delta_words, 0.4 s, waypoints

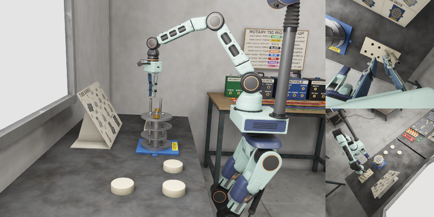R -51 291 1605, 0 100 -1, -64 0 77, 22. Base. Camera 1360, 1 23 97, 100 -4 0

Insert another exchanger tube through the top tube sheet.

R left 8 down 6 away 36 ccw 5 B500500500
